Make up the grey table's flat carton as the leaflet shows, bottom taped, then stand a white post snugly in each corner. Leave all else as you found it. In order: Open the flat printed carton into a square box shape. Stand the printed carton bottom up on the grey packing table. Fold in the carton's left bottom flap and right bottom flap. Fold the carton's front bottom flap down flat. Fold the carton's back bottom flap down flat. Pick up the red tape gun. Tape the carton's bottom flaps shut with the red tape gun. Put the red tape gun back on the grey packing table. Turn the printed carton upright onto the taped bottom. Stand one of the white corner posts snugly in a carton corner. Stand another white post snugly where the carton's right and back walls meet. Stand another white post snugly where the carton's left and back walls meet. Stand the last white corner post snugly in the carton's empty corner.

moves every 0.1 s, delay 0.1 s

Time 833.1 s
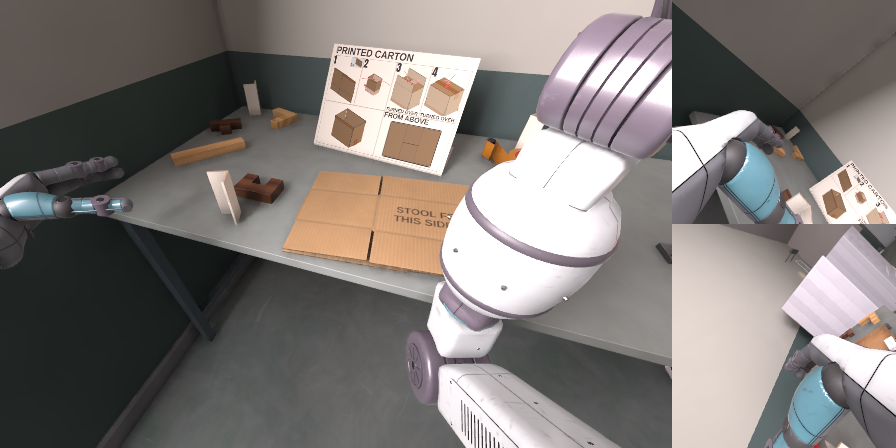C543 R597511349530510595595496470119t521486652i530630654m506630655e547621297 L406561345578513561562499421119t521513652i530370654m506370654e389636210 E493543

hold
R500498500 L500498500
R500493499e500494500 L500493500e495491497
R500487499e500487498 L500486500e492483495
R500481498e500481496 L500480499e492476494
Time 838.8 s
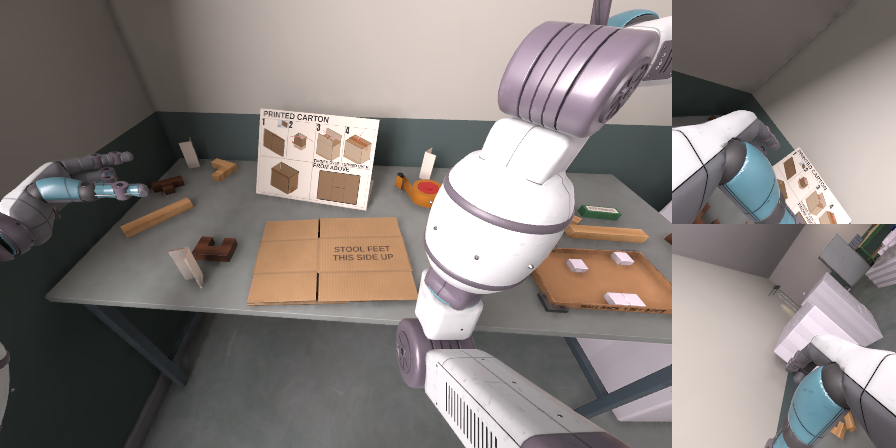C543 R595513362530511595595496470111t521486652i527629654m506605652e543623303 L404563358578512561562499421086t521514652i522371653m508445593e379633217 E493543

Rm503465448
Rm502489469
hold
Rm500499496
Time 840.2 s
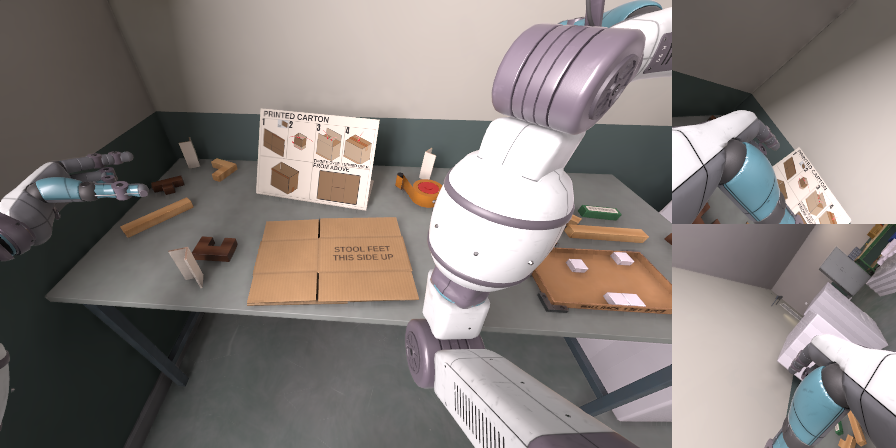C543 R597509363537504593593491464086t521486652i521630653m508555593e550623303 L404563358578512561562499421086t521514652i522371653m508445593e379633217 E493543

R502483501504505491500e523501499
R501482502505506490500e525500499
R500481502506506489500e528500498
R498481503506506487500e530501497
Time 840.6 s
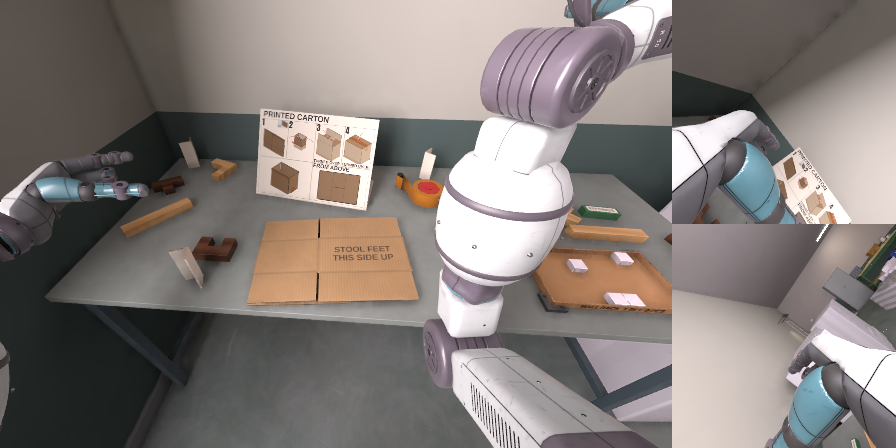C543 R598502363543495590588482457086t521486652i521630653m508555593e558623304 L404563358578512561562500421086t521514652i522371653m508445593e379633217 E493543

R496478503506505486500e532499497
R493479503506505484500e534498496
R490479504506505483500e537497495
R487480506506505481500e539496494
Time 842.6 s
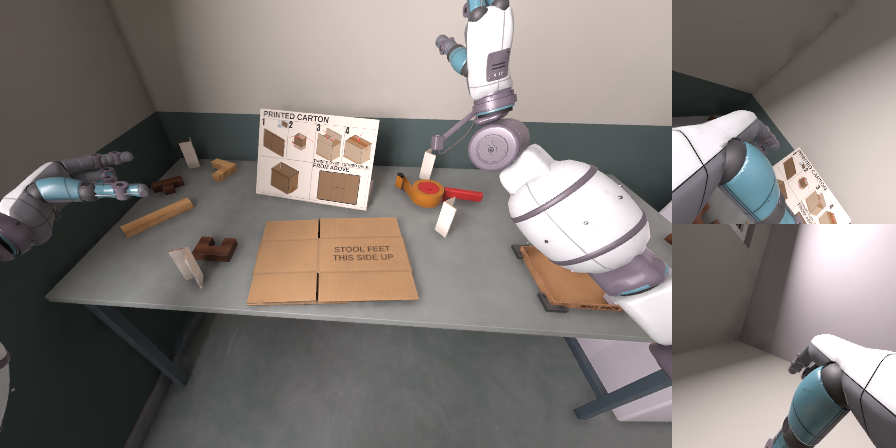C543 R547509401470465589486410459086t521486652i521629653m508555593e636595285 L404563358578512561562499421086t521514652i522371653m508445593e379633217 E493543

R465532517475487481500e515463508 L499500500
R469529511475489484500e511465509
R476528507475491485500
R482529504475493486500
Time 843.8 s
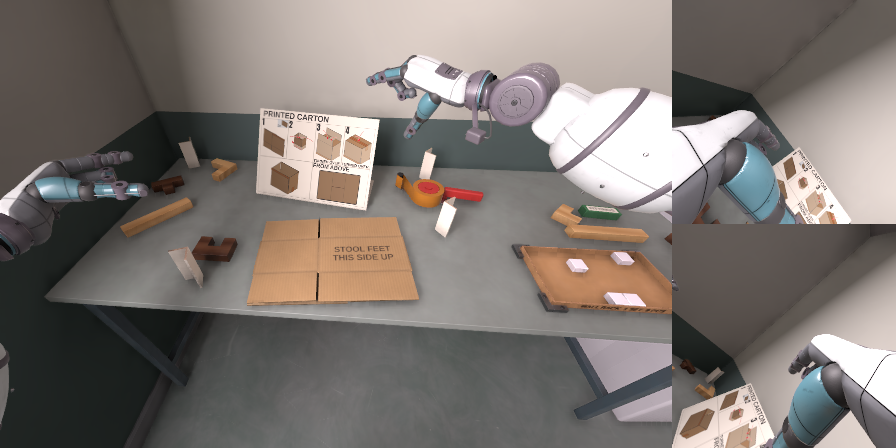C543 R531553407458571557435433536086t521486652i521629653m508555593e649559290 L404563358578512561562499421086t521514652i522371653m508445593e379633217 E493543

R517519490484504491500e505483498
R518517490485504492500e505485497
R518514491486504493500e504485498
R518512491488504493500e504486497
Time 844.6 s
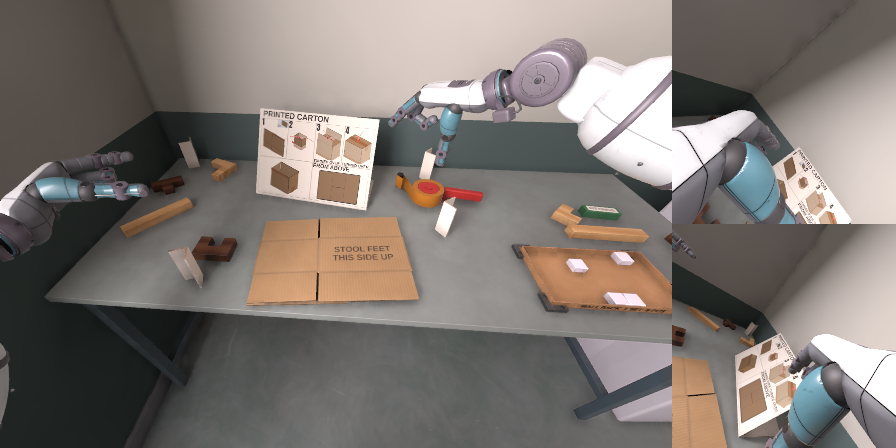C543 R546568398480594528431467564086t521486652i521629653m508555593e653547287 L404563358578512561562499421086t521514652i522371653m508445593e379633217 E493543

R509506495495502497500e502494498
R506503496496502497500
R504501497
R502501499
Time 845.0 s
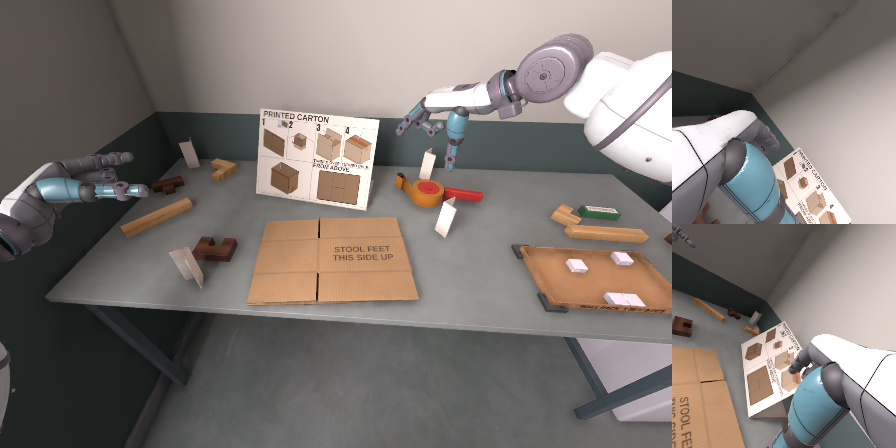C543 R550570396485597521431475568086t521486652i521629653m508555593e654545287 L404563358578512561562499421086t521514652i522371653m508445593e379633217 E493543

hold
hold
hold
R500504500t500501500i500492502 L504504504497501507500t500499500i500508502
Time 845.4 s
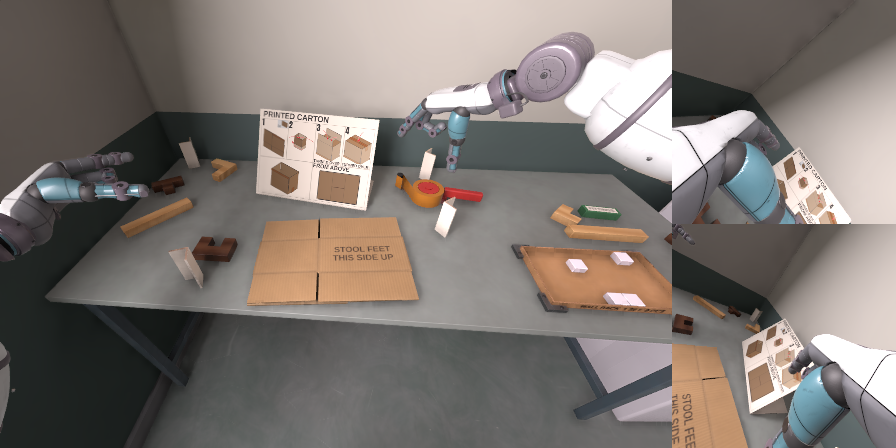C543 R551570396486597520432476569086t521486652i521629653m508555593e654545287 L404563358578512561562499421086t521514652i522371653m508445593e379633217 E493543

R500508500t500504501i500488502 L509509508494503514500t500495501i500512502
R500511500t500508501i500487501 L511511511493504517500t500492501i500513501
R500511500t500510501i500489500 L511512511493503517500t500491501i500511500
R500511500t500511500i500490500 L511511510493503517500t500490500i500510500
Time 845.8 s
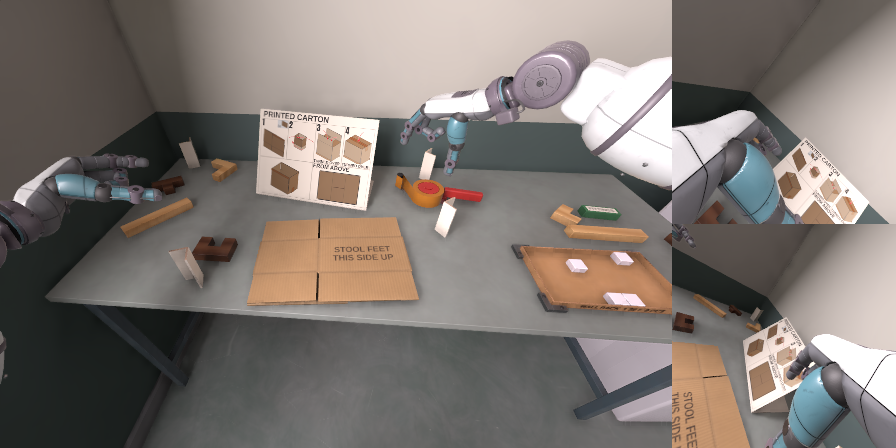C543 R551573395486597520432476569072t522493653i522616654m508555593e654546286 L407567361576531557558504419072t522507653i522385654m508445593e372627220 E493543

R500510500t500510500i500490500 L511511510493503518500t500490500i500510500
R500510500t500510500i500489500 L511511510493504518500t500489500i500511500
R500510500t500510500i500489500 L511511511493503517500t500489500i500511500
R500511500t500511500i500489500 L511511511493503517500t500489500i500511500
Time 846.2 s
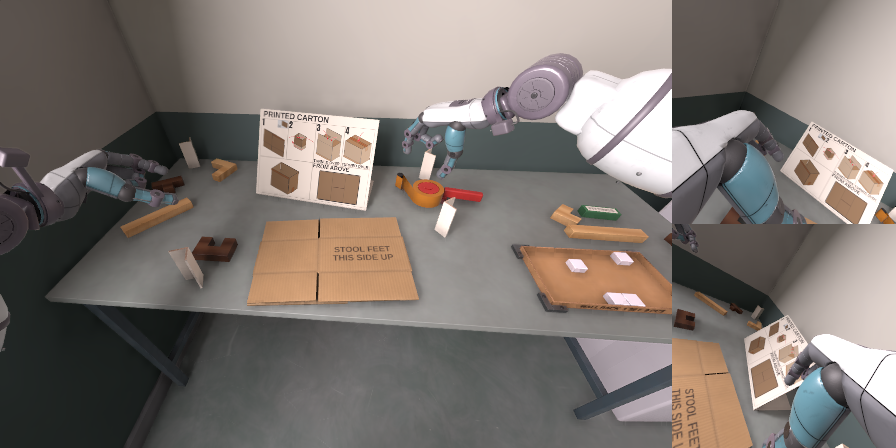C543 R551578396486597520432476569052t522506653i522602654m508555593e654547286 L412573365568555549552510415052t522494653i522398654m508445593e363618227 E493543

R500511500t500511500i501489500 L512511510493503517500t500489500i500511500
R500511500t500511500i500495500 L512511510493504518500t500489500i500504500
R500510500t500511500i500496500 L512511510493504517500t500490500i500504500
R500510500t500510500i500497500 L512511511493503517500t500490500i500503500
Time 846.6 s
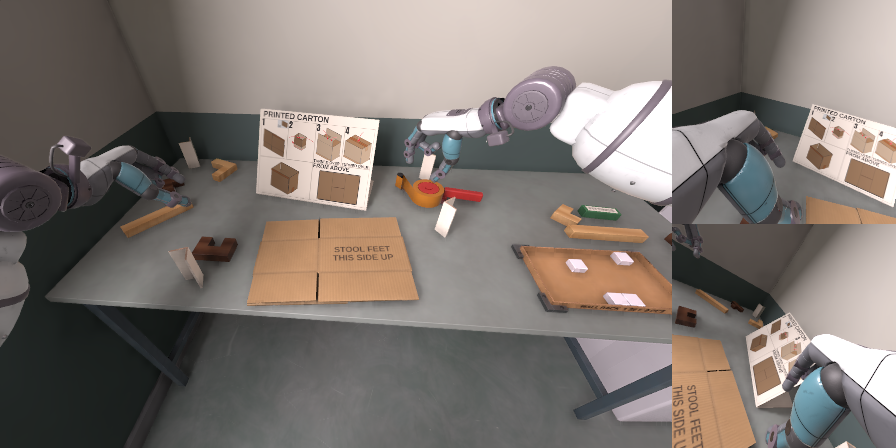C543 R551582395486597520432476569033t522519653i522591654m508554593e654549285 L416579369554575539545514412033t522480653i522408654m508445593e358609237 E493543

R500511500t500505499i501491499m500500499 L512512511493503517500t500495499i501510499m500500498
R500511500t500498500i500499500m500500501 L513512511493503517500t500502500i500501500m500501500
R500510500t500500501i500501500m500500501 L514512511493504517500t500501500i500499500m500500501
R500510500t500504500i500498500 L513512511493504518500t500497500i500502500m500500501
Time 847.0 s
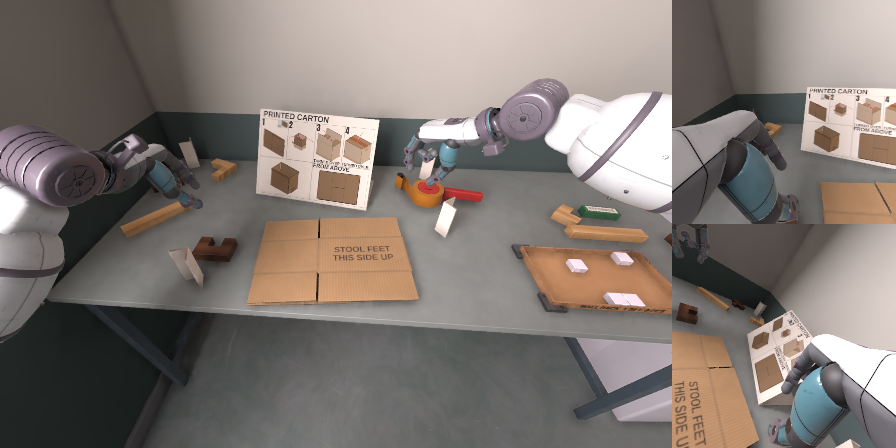C543 R551587395486597520432476569026t522524653i523587654m508554593e654550285 L421584374535589529538515409026t522476653i523413654m508446592e357602249 E493543

R500511500t501517497i502484497m500500497 L513512511493503518500t501483497i502516497m500500497
R500511500t500502500i500501501m501500500 L513513511493503517500t500498500i500499500m501500500
R500510500i499506501m500500501e501499499 L514513511493503517500i499494501m500500501
R500510500 L513513511493503517500
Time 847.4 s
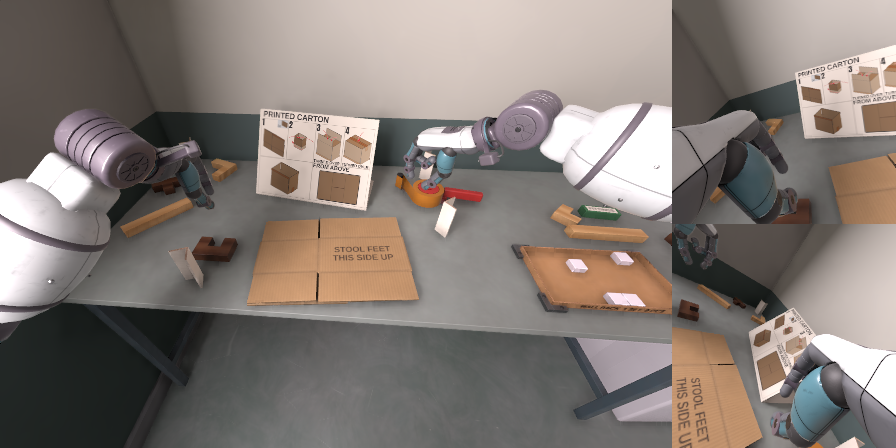C543 R551591395486597520432476569016t522533653i523583654m509554592e654552285 L425590378513598518530513405016t522468652i523418654m509446592e361598263 E493543

R500509500 L514513511493503517500
R500510500499500500500 L513513511493504517500
R500511500 L514514510493504517500
R500513500 L512516510494503516500e515490524
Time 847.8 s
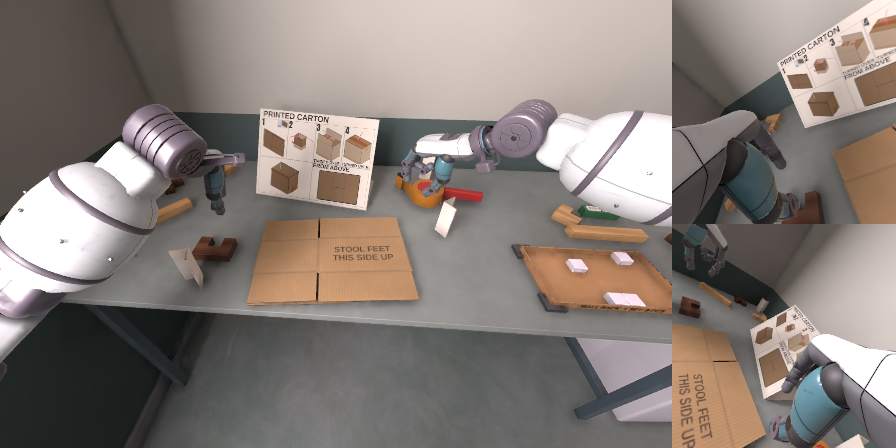C543 R551595395486597519432477569023t521528653i522588655m508554593e654552285 L430596382489599507522510403023t521473653i522412655m508446593e368594276 E493543

R500517500 L511519509495503515500e514493520
R500521500 L509524507495502512500e512498514
R500526499 L508529505496502509500
R500530500 L506532505498502507500
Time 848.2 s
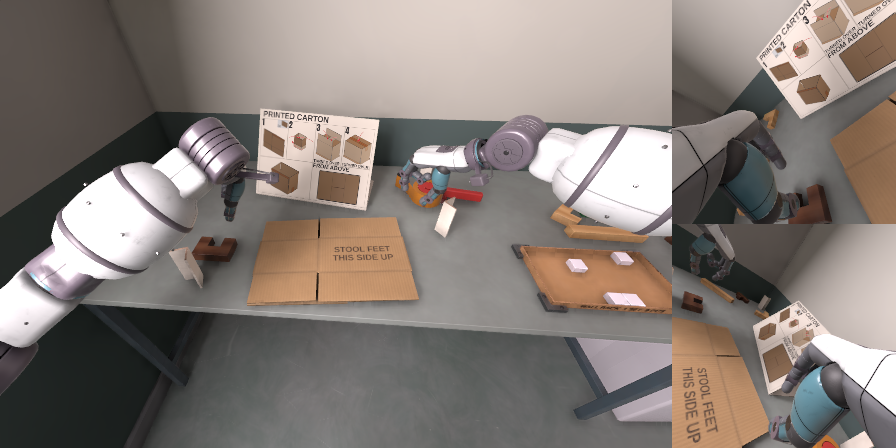C543 R550603395486597519432477569023t521528653i522588655m508554593e654554285 L433605385470595500517505402023t521473653i522412655m508446593e374591284 E493543

R500536500 L504537503498501505500
R500541500 L502542501
R500543500 L500544500e501515489
R500544500e496512501 L500545500e499514488
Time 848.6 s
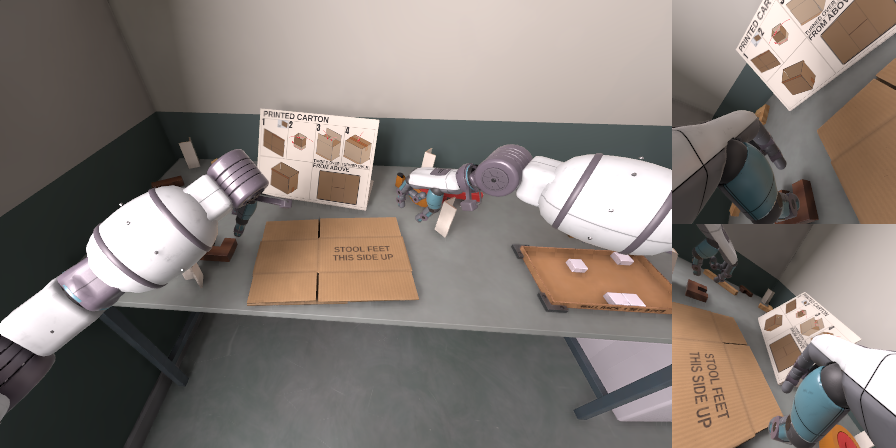C543 R551618395486597519432477569023t522528653i522588655m508554593e653559284 L434621386464593498516504401023t521473653i522412655m508446593e377596284 E493543

R500542500e496511502 L500542500
R500527500 L500527499
R500510500
L500499500
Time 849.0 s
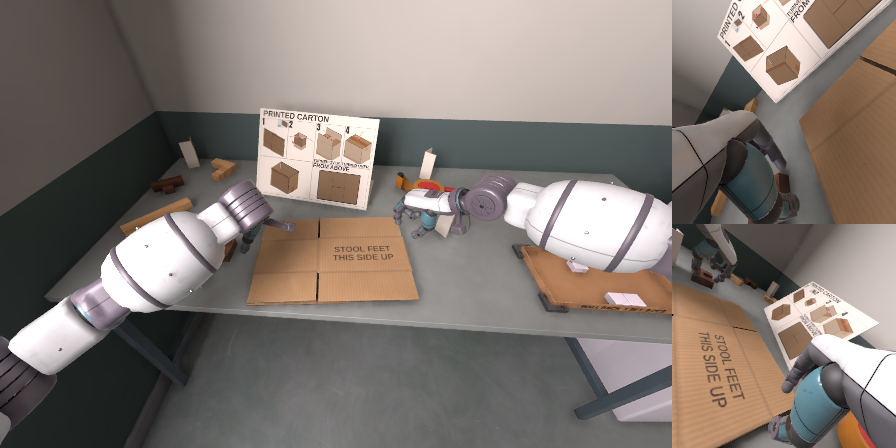C543 R551632395486597519432477569023t522528653i522588655m508554593e652563284 L434634386464593498516504401023t521473653i522412655m508446593e378601279 E493543

hold
L500500500
hold
Le496493502
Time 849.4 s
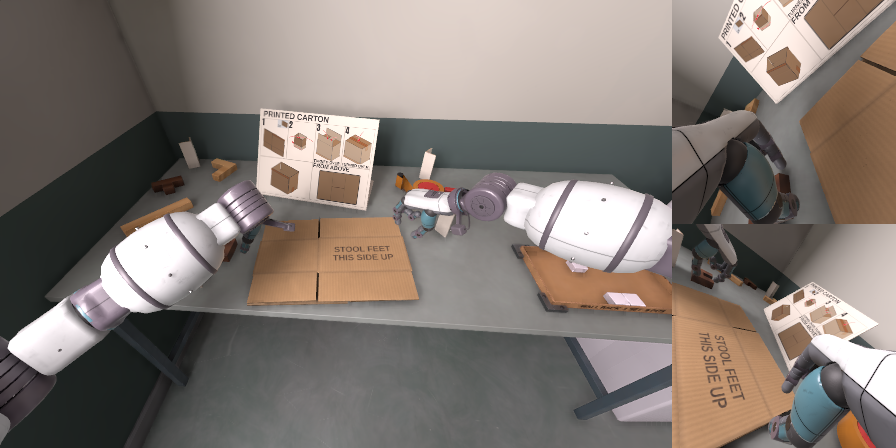C543 R551632395486597519432477569023t522528653i522588655m508554593e652563285 L434634386464593498516504401023t521473653i522412655m508446593e378601280 E493543

Le490482506
Le486473509
Le486470509
Le487469510
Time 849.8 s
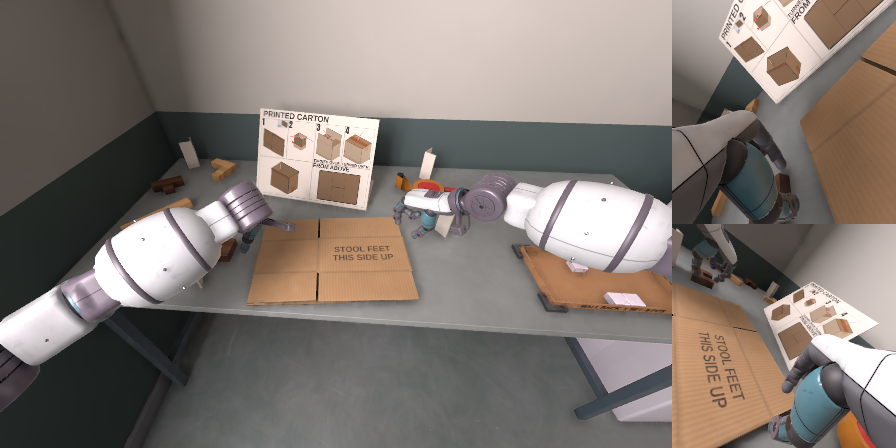C543 R551632395486597519432477569023t522528653i522588655m508554593e652563285 L435634386464593499516505401023t521473653i522412655m508446593e374595282 E493543

Le488469510
L500501500e490470509
Le491469509
L499500500e493469509
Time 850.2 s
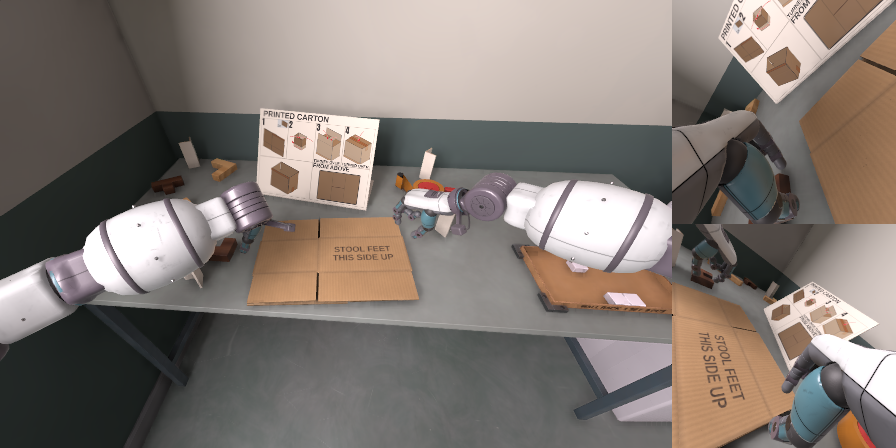C543 R551632395486597519432477569023t522528653i522588655m508554593e652563285 L435634386464593499516505401023t521473653i522412655m508446593e370583286 E493543

Le494470509
Le495468510
Le497469510
L499499500e498469509
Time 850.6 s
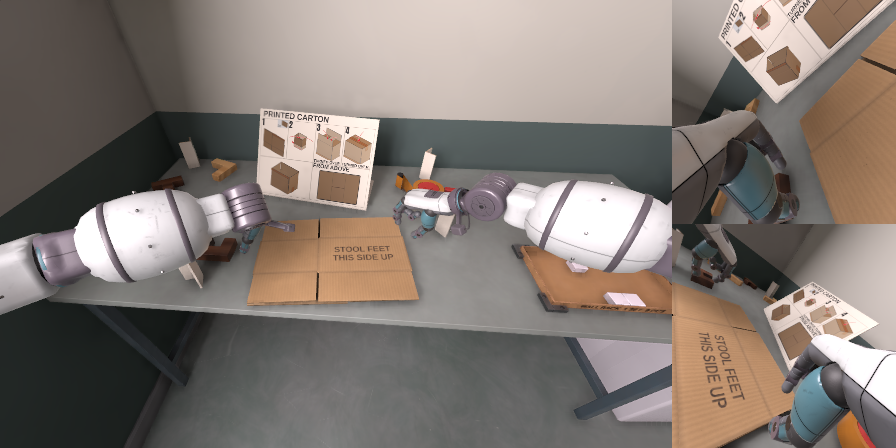C543 R551632395486597519432477569023t522528653i522588655m508554593e652563285 L435635386464593499515505401023t521473653i522412655m508446593e367569290 E493543

Le499468509
Le501468510
Le503469510
L500499500e505470510
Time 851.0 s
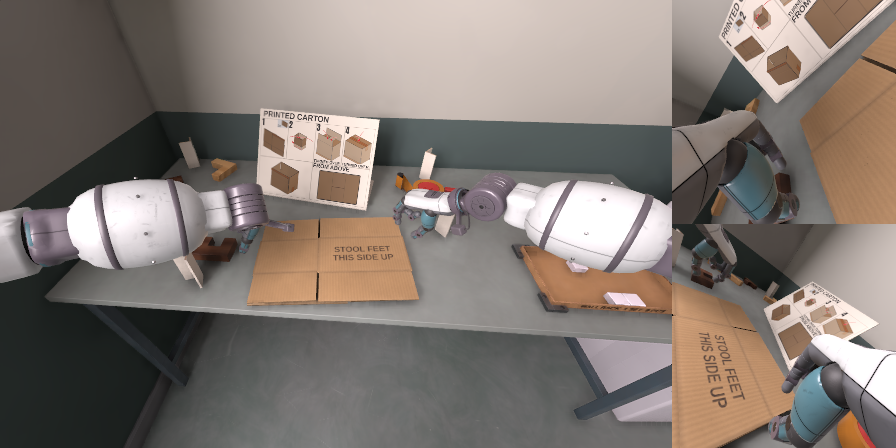C543 R551632395486597519432477569023t522528653i522588655m508554593e652563285 L434634386464593499515505401023t521473653i522412655m508446593e367556294 E493543

Le506469510
Le507468510
Le508467510
L499499500e508474508
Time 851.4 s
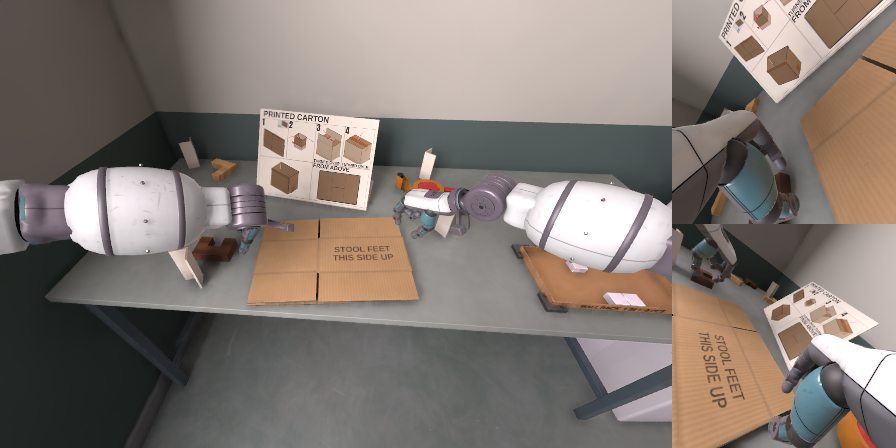C543 R551632395486597519432477569023t522528653i522588655m508554593e652563285 L435635386464593499515505401023t521473653i522412655m508446593e369544298 E493543

Le504487504
hold
hold
hold
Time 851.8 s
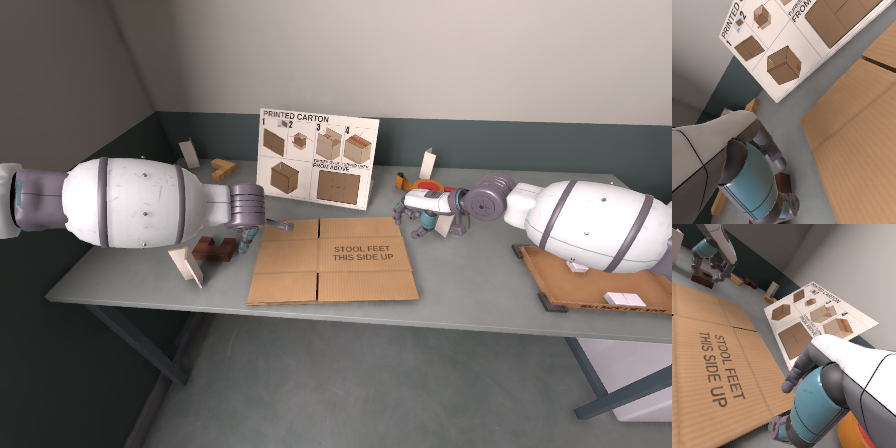C543 R551632395486597519432477569023t522528653i522588655m508554593e652563285 L434634386464593499515504401023t521473653i522412655m508446593e370536300 E493543

hold
R501511499501497500500 L503511501500503501500
R501521499502495501500 L505522503500507501500
R501527499502494501500 L505528504499508501500e505512504
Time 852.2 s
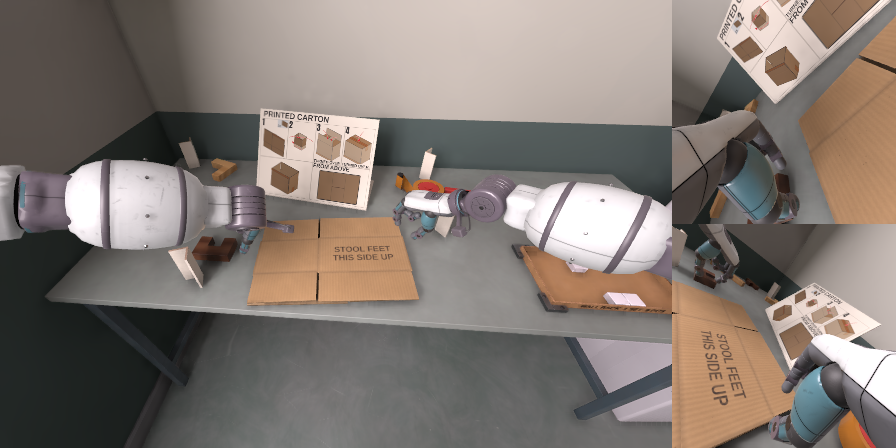C543 R551635395486597520430476567023t522528653i522588655m508554593e652564285 L435637386464593500512504401023t521473653i522412655m508446593e371537300 E493543

R501523500502495500500 L505523505500507501500e506510504
R500519499502497500500 L504519502500505501500e505509503
R500515499501498500500 L502516500e502508501
R501513500 L499516499e502509501
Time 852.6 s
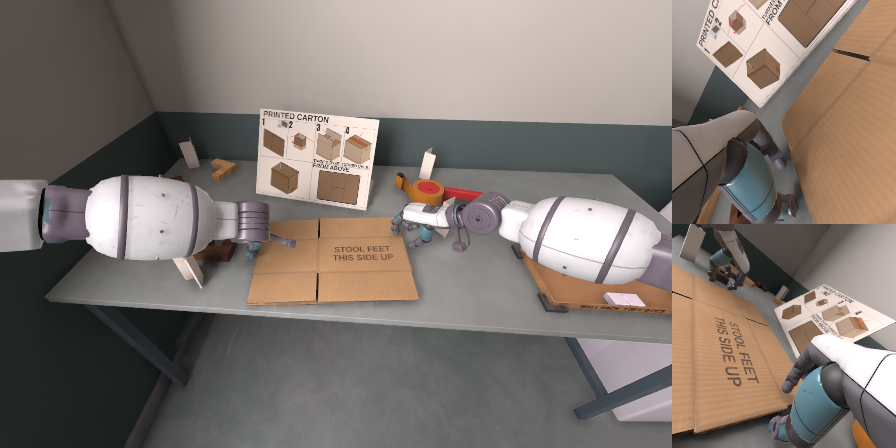C543 R551644395484596521426474562023t522528653i522588655m508554593e650567285 L437645388462593502504504400024t519473653i522412655m508446593e373542302 E493543

R500513501t500499500 L497519499t504499501e500509500
L497519500
L497519500500501500500t506500501
Rt502495501 Lt507501501
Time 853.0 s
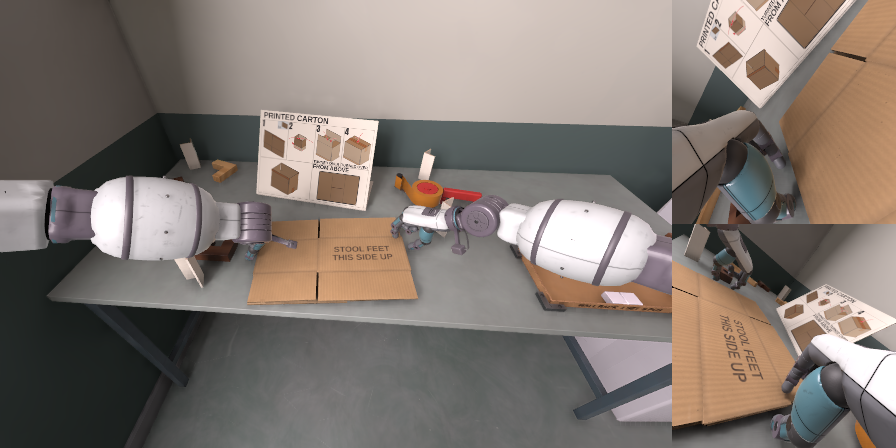C543 R551645395484596521425474562019t520532652i522588655m508554593e650568287 L437645390462593502504504400023t517471652i522410655m508446593e374543304 E493543

Rt502494501 Lt508501502
Rt502493502 L496518500500500499500t509501502i500502500
R498506501501500502500t502492502 L497514499501498499500t506499501i500503500m500500499
R497502499502501503500 L498510498503495499500t505495499i501507499m500500497
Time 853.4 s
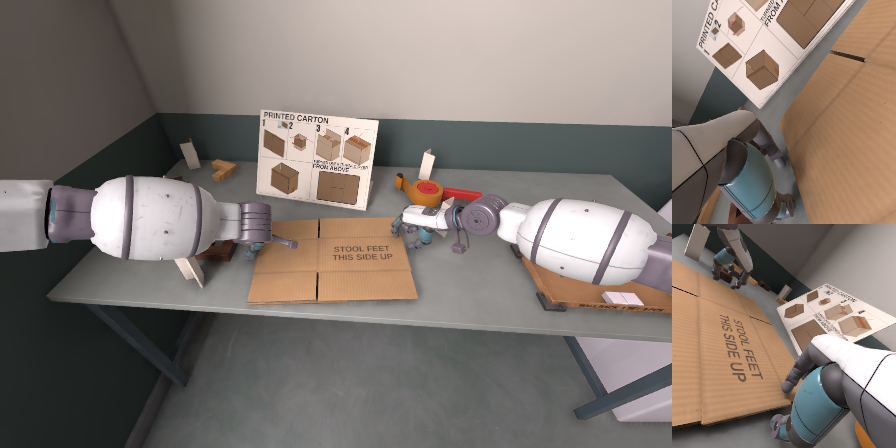C543 R551645395484597521425475562020t521531652i522588655m508554593e650568287 L438645389462593502504504400022t516471653i522410655m508446593e374542304 E493543

R496500498502501504500t502491502 L501507497503495499500m500501496
R494499497t503492501 L503505497503496500500t506497500i500505499m500500496
R492500498 L507504498t506500501i500502500m500500496
R491501499t503496500 L509504499i500499500
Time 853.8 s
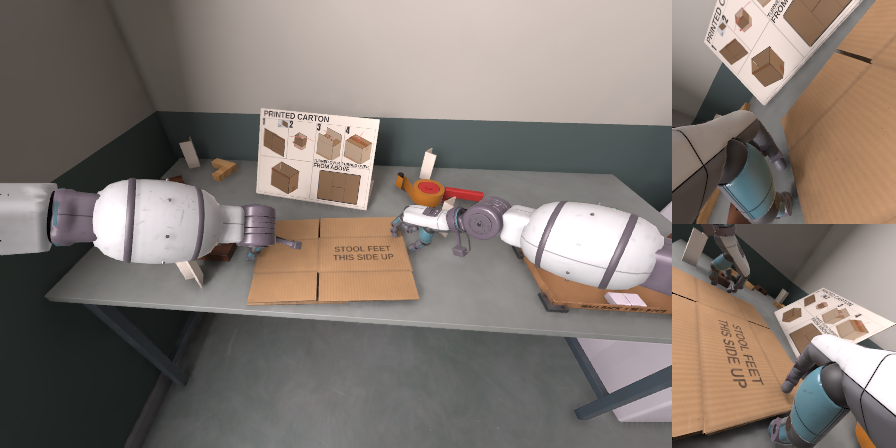C543 R550643393482596523427471562026t521525654i522588655m508554593e651567284 L439645387462592503510508401016t515467652i523416654m509446588e375543303 E493543

R491501500 L509504500t507503501m500500499
R492501500t502500500 L508504500500500498500t508506502i500497501m500500503
R495498500t502502500 L504503500500500493500t509507502m500500503e496502496
R497496500t503504500 L501503500501499488500t511507502i500498500m500500503e486502488
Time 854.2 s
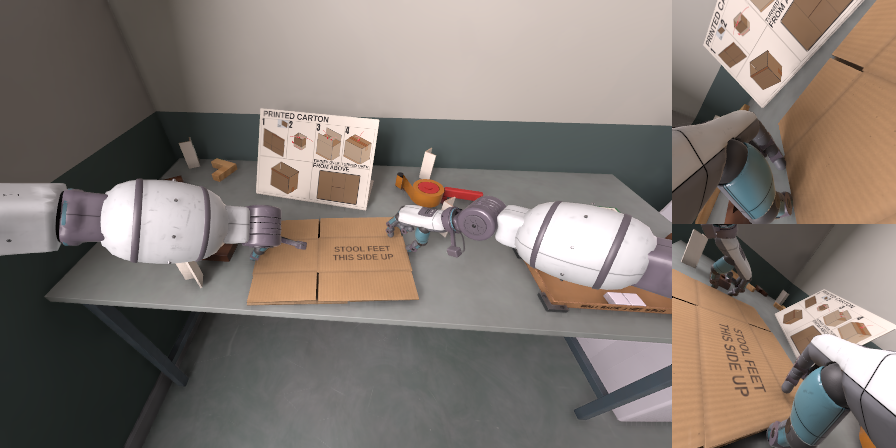C543 R546643393481596523427471562030t521521654i522588655m508554593e650568285 L442645387463593503510507401018t515468652i522413655m509446588e376544304 E493543

R498494500t503507500 L499503499501500484500t512507502i500498500m500500503
R498494500t504508500 L498504498501500481500t513507502
R498493500t504510500 L497504498501500479500t514507501m500500502
R497493500t504511499 L497505498501499479500t514507501e475509475
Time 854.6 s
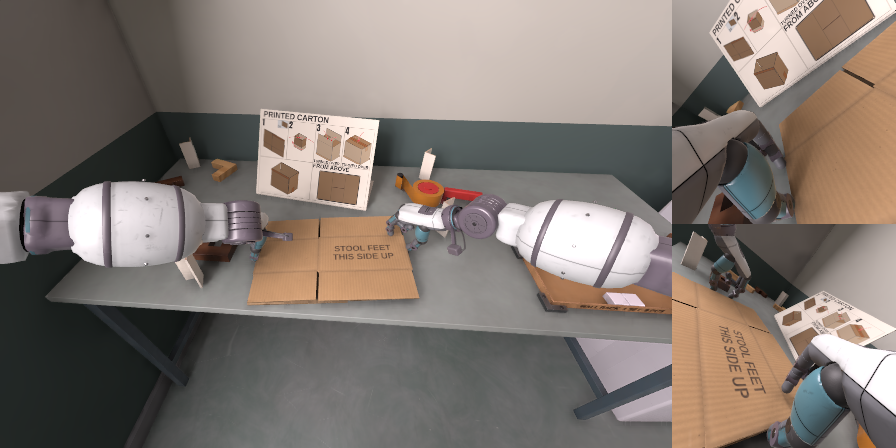C543 R546641393481595523427471561030t520521654i522588655m508554593e650568285 L441645387484599504512506401022t516471653i522411655m509446592e368545297 E493543

R497493500t505512499 L498505498501499479500t515507501e478509476
R497493501t506512498 L499505499501499479500i500501500e479510476
R497492501t507512498 L499505498501499479500t515506502e481512476
R496493500t507513498 L500504498501499479500e483512477
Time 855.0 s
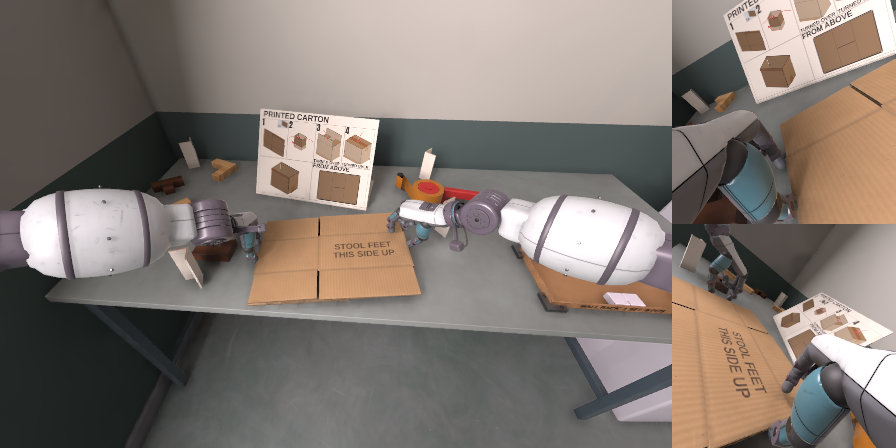C543 R547638393482596523427471561027t519524654i522588655m508554593e651567284 L440645387512599504513502401024t519473653i522411655m509446592e359547287 E493543

R496492500t508513498 L500504498501499479500t515504502e485513478
R495493500 L500505499501499479500t516504501e487513480
R494492500t509513498 L500505499501499480500e490512484
R493490500 L502505499501499483500e493510488
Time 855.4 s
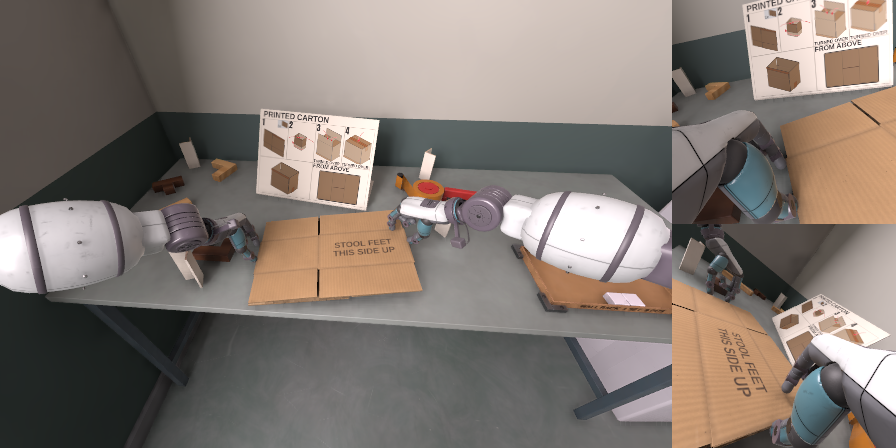C543 R547635393482596523427471561026t518525653i522588655m508554593e651566284 L439645387538592504513499401024t519473654i522412655m509446592e352550279 E493543

R492487500t511513498 L504504499501498489500t517503500
R491484500t511514498 L506504499501498494500
R491489499t512515498
Rt513515498 L507503500
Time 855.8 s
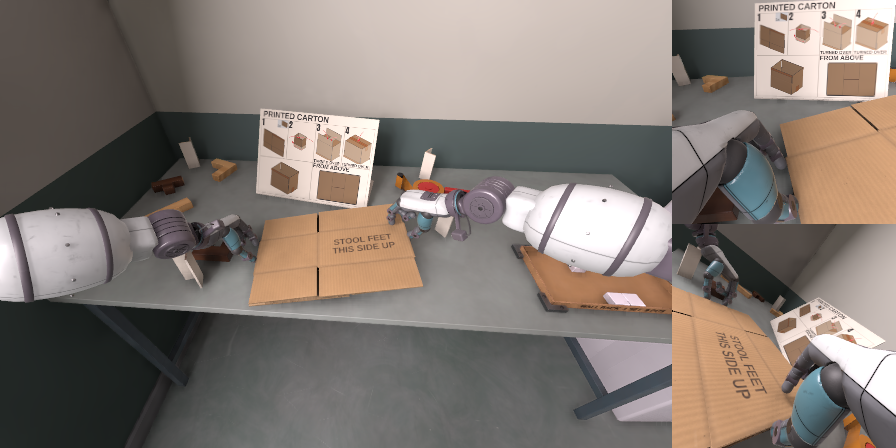C543 R546630393482596523426471561026t518525653i522588655m508554593e652564284 L438645387548587505512499401025t520474653i522412655m509446592e350551275 E493543

R493500499t514516498 L507503500t517502501
Rt514517498 Lt517501501
Rt515517498
Rt514517498 Lt517501500
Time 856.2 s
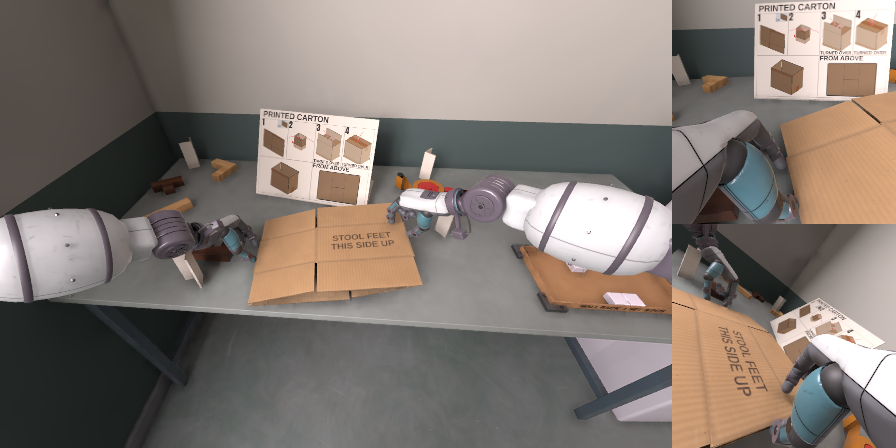C543 R545629393482596523426471561024t520527653i522588655m508554593e652564284 L438645387549587505512499401024t521474653i522412655m509446592e350551275 E493543

Li499500500
Lt516500500
R494499500 L508503500
R492490500501501502500t513512498 L511502500t516499500
